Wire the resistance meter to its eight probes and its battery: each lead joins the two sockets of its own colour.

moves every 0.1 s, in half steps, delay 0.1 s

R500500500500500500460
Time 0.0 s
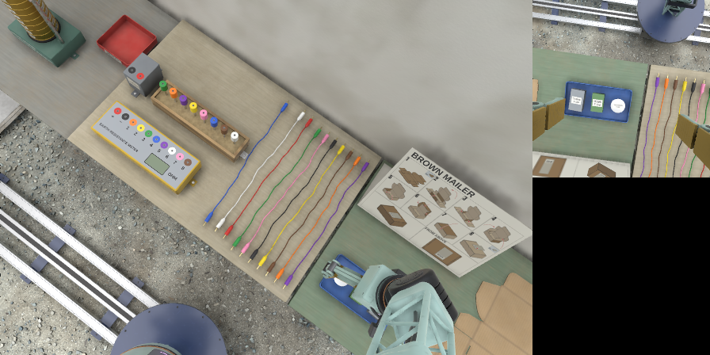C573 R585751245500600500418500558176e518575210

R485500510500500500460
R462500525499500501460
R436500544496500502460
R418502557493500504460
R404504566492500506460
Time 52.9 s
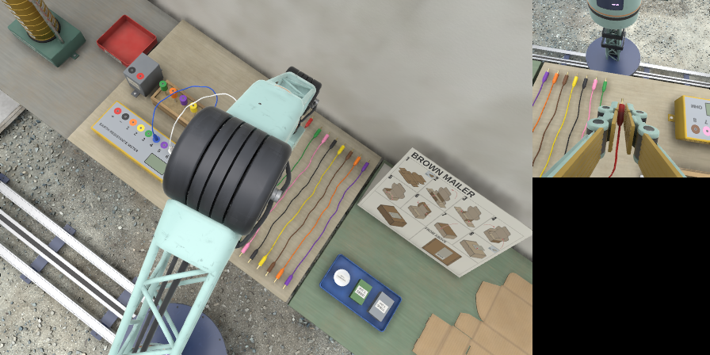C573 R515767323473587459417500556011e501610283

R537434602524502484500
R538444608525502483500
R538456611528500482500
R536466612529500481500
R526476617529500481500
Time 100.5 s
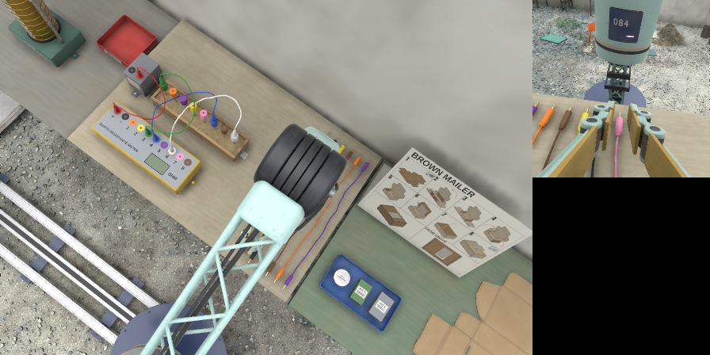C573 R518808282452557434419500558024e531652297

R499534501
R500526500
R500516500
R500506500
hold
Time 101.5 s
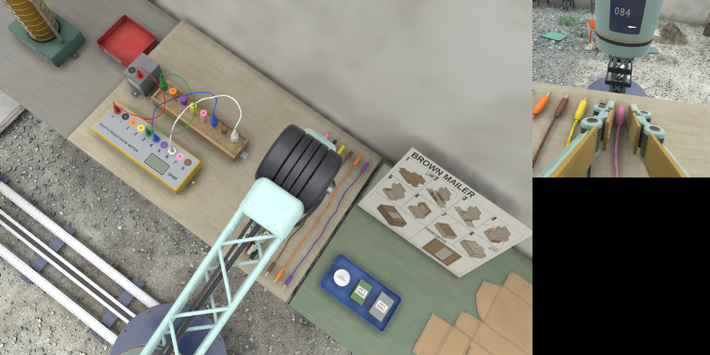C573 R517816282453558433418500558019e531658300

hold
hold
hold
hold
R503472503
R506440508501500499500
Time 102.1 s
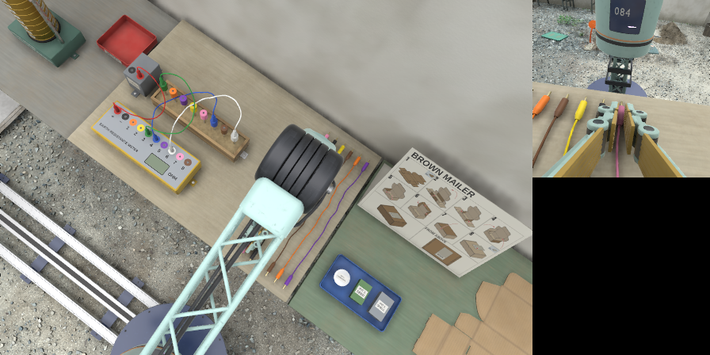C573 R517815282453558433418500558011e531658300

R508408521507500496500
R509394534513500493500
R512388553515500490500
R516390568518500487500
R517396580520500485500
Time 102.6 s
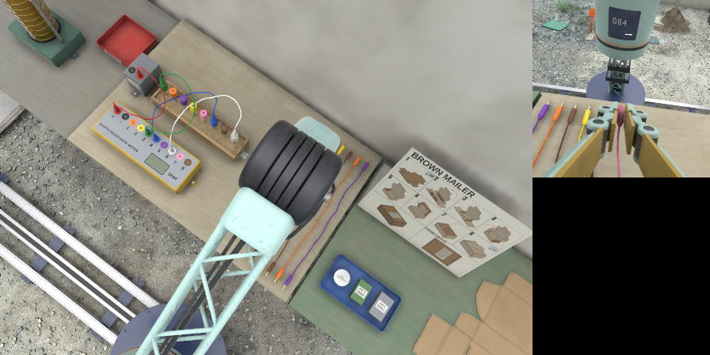C573 R520791291458568440418500558011e524635291

R516400585522500485500
R516404587527500484500
R516408590529500481500
R516414593532502478500
R516420599533502477500
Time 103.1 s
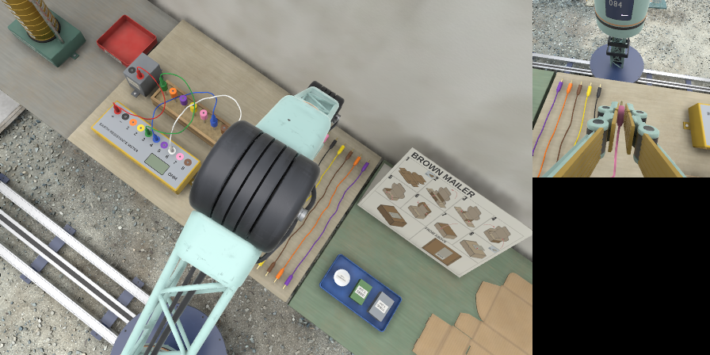C573 R525765313470585457418500557011e510611280

R516430602535500478500
R513440604536500477500
R513452607536500477500
R512462611538500475500
R512472611538500475500
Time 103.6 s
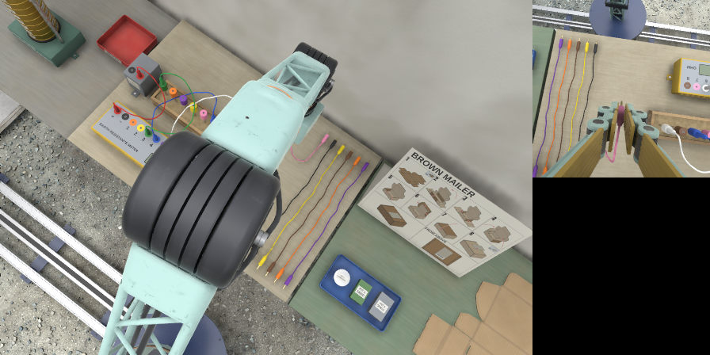C573 R529749340489598483418501557011e497596270

R508478613539500474500
R498484615541500475500
R485488616541500475500
R465490611538500475500
R444492602536500477500
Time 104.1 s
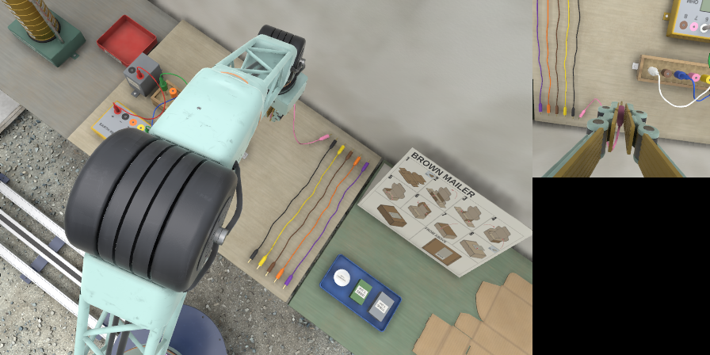C573 R528744369510599513418500558011e486591269

R425498581531500480500
R413504558528500482500
R412508540522498485500
R418510524518498490500
R428514514514498494500
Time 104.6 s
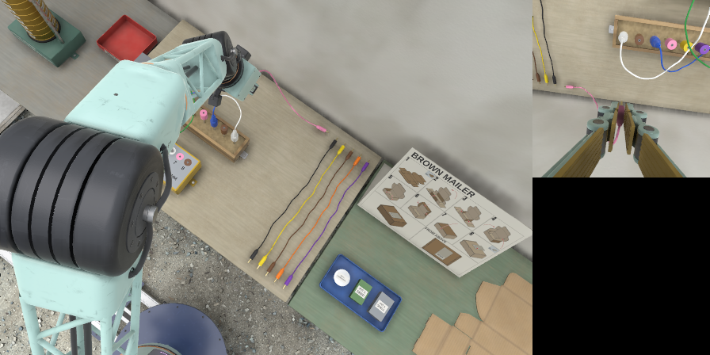C573 R509744386526590535418501558011e470588271

R435518507511498494500
R439518500510500496500
R442520494510500496500
R445522488507500496500
R449526484507500496500
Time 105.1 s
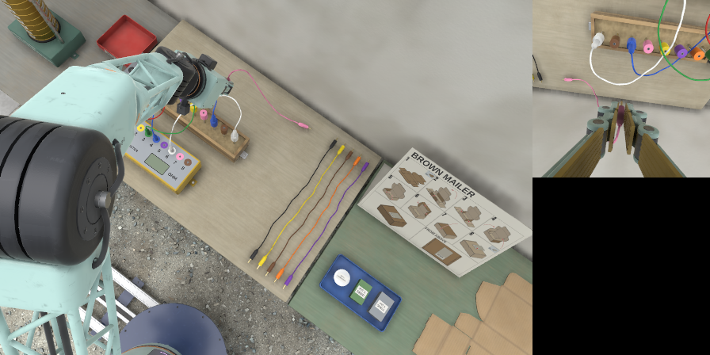C573 R493748387531584544418500558011e459588272

R447534480506500497500
R439554474504500498500
R436574474501500499500
R449592481
R467596488500500500500
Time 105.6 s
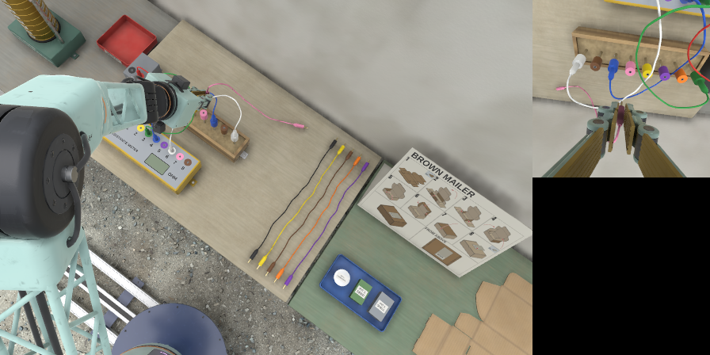C573 R478761381534582547418500558011e450591277

R484586493
R493562496
R499530499
hold
hold
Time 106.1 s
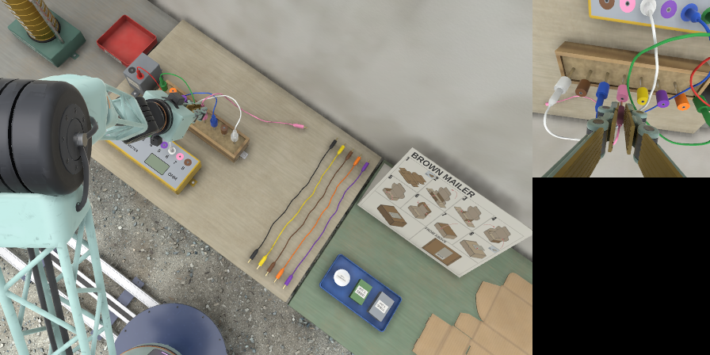C573 R475777380534582547418500558011e447602289

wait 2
R500500500
hold
R500504500
R500508500
R500514500
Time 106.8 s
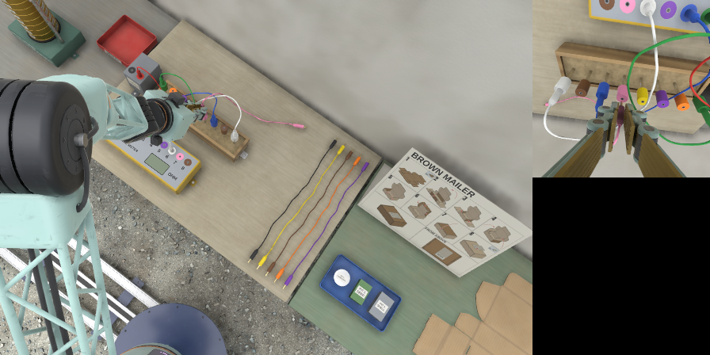C573 R475777380533582547418500558011e447602289

R500518500
R499520501
R500524500
R500526500
R500526500
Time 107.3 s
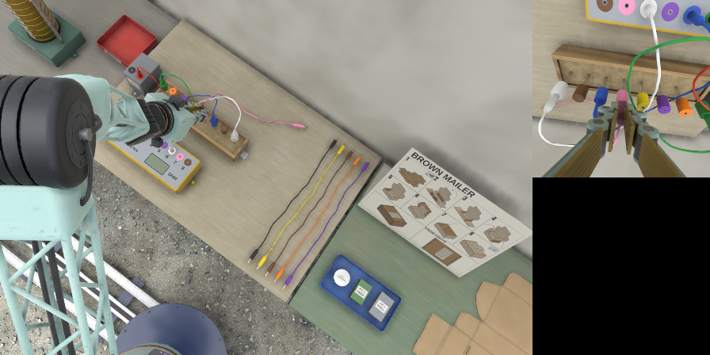C573 R475782380533582547418500558011e447605292

R500522500
hold
R500512500
R500502500
R500498500
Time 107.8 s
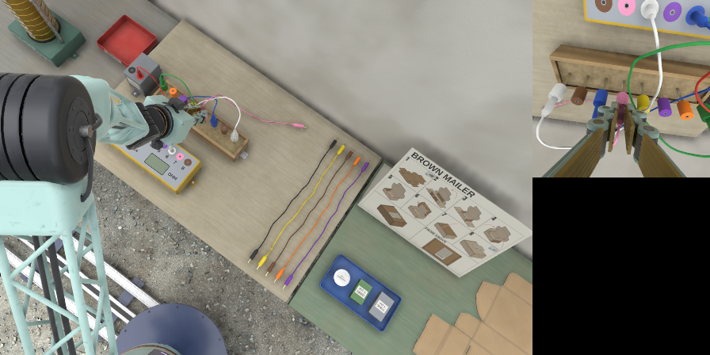C573 R475783380534581548419500558010e446606293

R500496500
hold
hold
R500498500500500500510
R500500500500500500507
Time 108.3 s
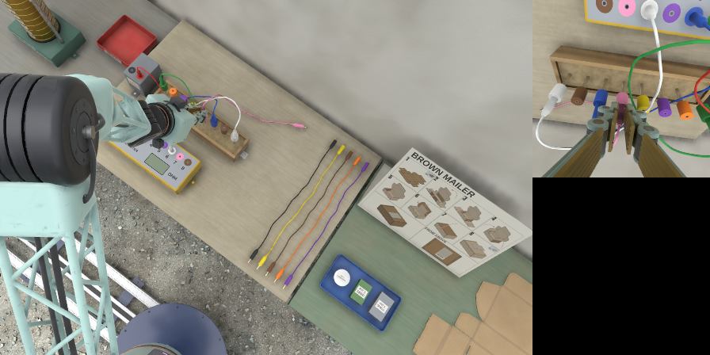C573 R475783380533582547418500558010e447606293

hold
R499498499
R496490493
R490478487
R484460476
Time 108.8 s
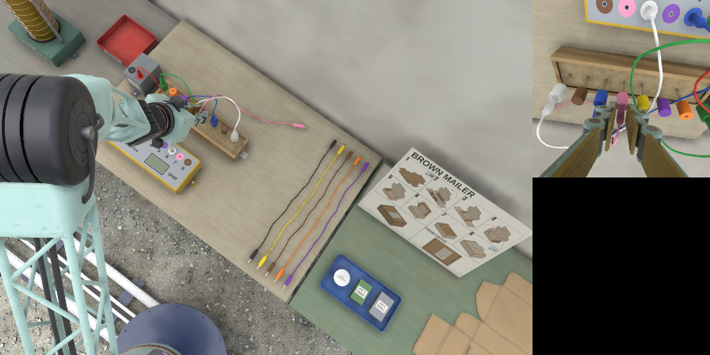C573 R475782380533582547418500558018e447605292

R481446468500500500506
R487426465500504500500
R499416466500510500500
R531410477499516499500
R563412489497524500500
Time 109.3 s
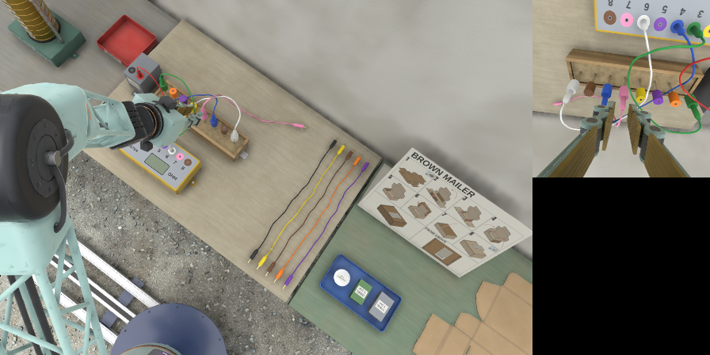C573 R471767372534581547420499560024e444592279

R593432507497530500500
R606454519497532500500
R617478529499536499500
R620494534500538497500
R618504536500540497500
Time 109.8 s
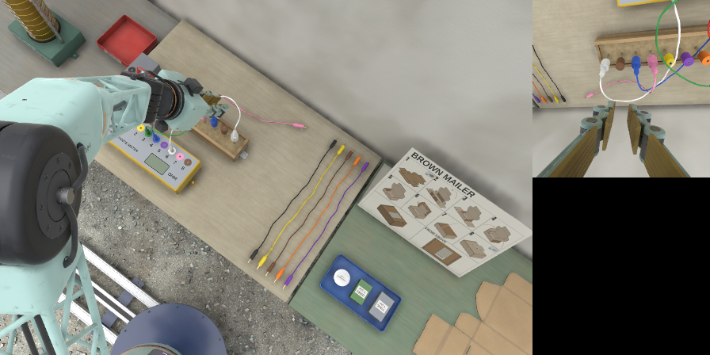C573 R494751374544583536437499578024e453587272

R618512539501542496500
R618516539501544496500
R618522541501542496500
R617530540501542496500
R615540539503542494500
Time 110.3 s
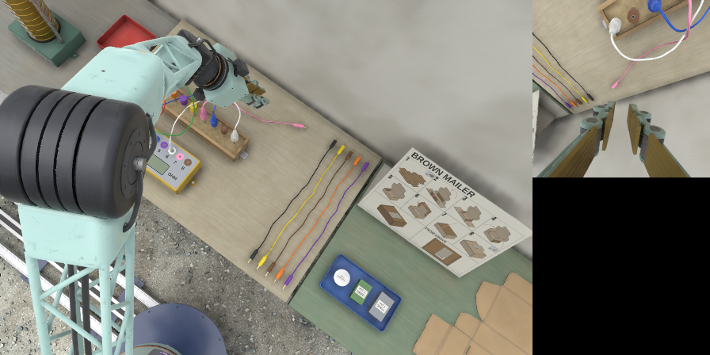C573 R523754383553583517469501595024e465600286

R608558535503540494500
R601574528503538494500
R585590521503536494500
R570604514503532494500
R551614507503528494500
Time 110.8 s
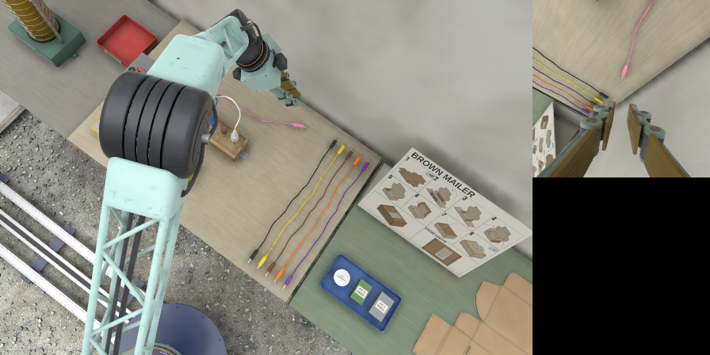C573 R549769390555583496505501600024e480625304

R538620501503526494500
R525616497501520496500
R517608494503512497500
R511586494
R507564496503500497500
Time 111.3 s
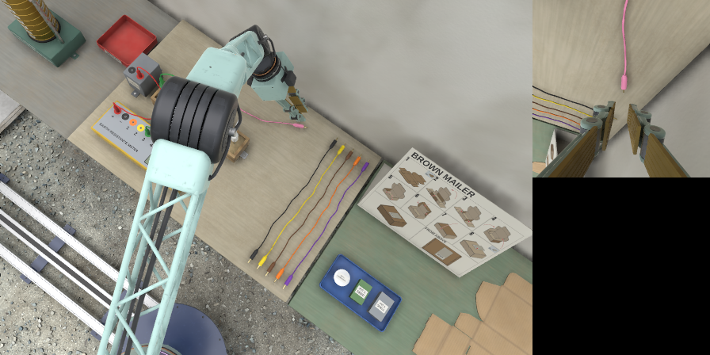C573 R558798390555582484526502597024e488652317

R504536498
hold
R500500500
R500498500501500501500
hold
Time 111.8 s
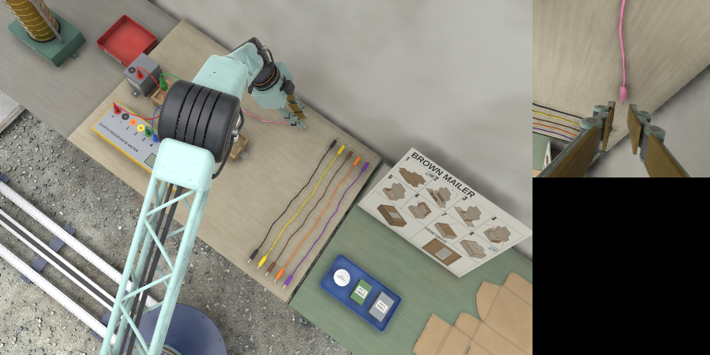C573 R559806390556582485526500596024e488657319

hold
R494516500500490500500
R490530499500482500500
R490538499500484500500
R496534502
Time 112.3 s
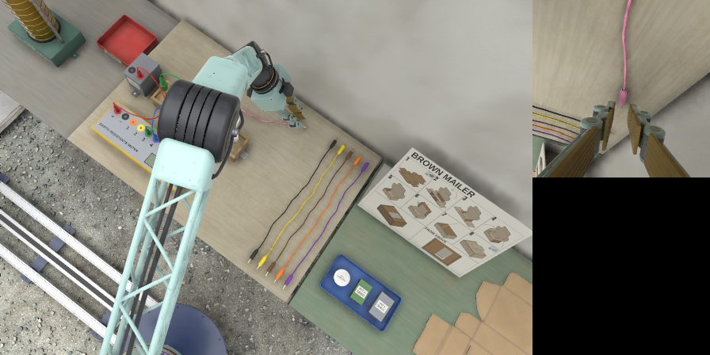C573 R558809390556582488520500598024e488657319

R500526500
R500516500
R500506500
hold
hold
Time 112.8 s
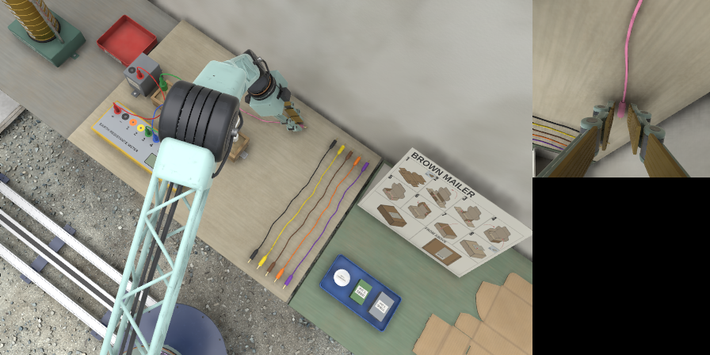C573 R558815390557582490517500598024e488660320

R500500500500500500476
hold
hold
hold
hold
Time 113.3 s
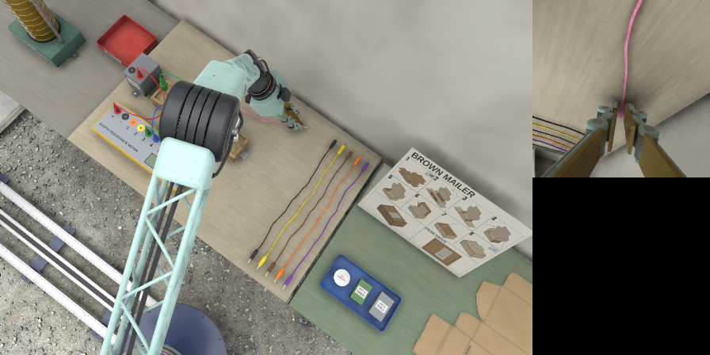C573 R558815390556582490518500598012e488660320

hold
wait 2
R499472499
R496440496500498500500
R490410493490490499500
R486400492477480495500
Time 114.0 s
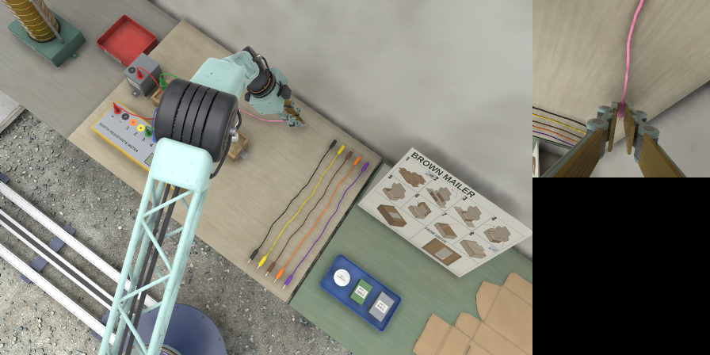C573 R557807389557582491516500599011e488655319

R479390493464472491500
R472382495457466487500
R466382495452460484500
R460386492447456480500
R446392484444452480500
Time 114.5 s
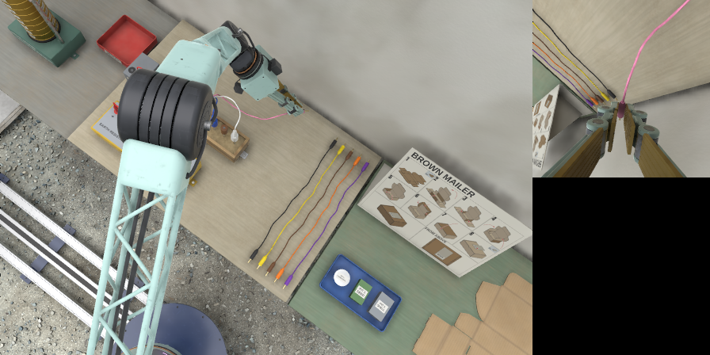C573 R551779388567573485486532594011e478640314

R430400477440448479500
R415414471437446479500
R403432465436446477500
R399446461434446479500
R396458461436446480500
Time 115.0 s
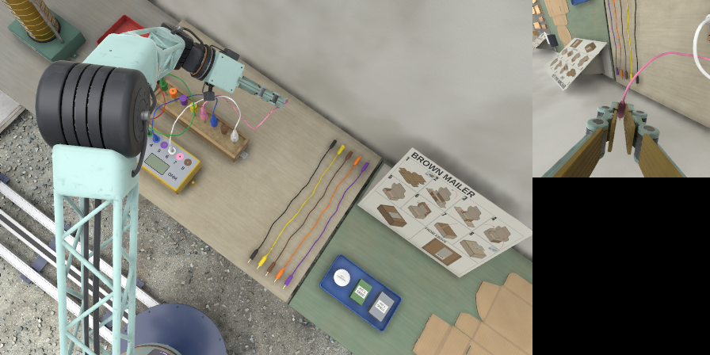C573 R530756381584553491458575550011e457626309

R397466460436448480500
R399472458436446480500
R402478458436446480500
R402480458437446481500
R403484457437448481500
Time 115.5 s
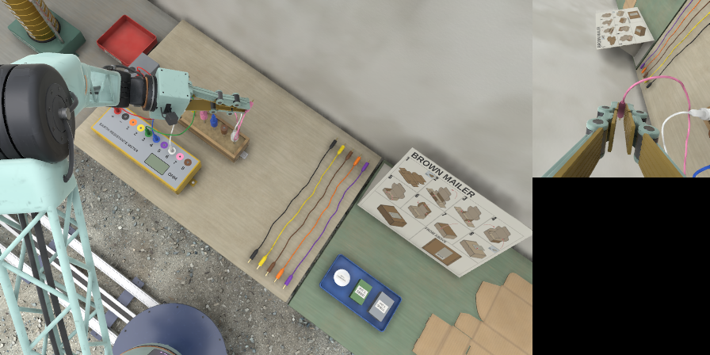C573 R504748371592538513465592480011e435616301

R404486452436448483500
R404492450436446483500
R406498445437446484500
R405506440439446483500
R408514437437448484500
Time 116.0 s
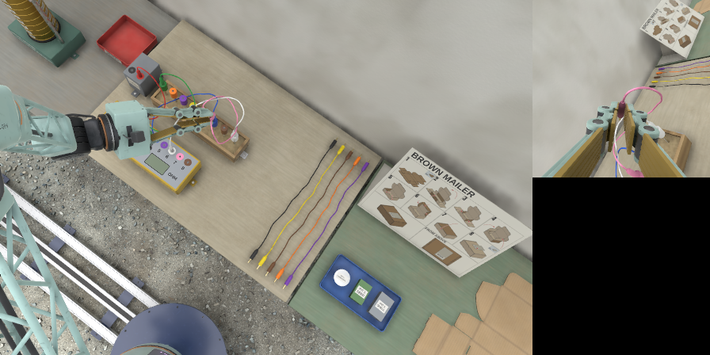C573 R479746359585537538504568426011e419605289

R411524434440450484500
R415536432442452486500
R420552439446454487500
R428570448450458488500
R443592464456464491500
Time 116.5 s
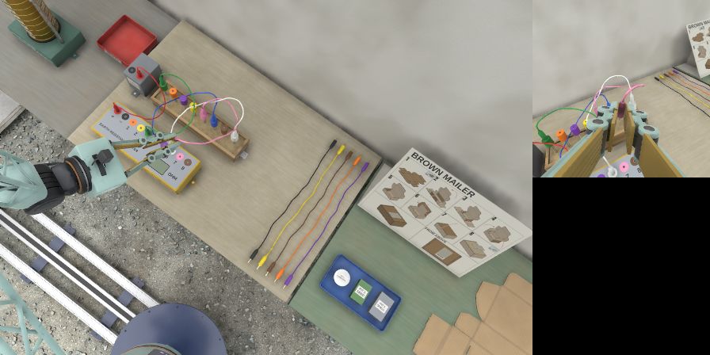C573 R457755343570548553548523415011e407598278

R459610477460468492500
R476622491470478496500
R490624502483488500500
R506612517
R518594531
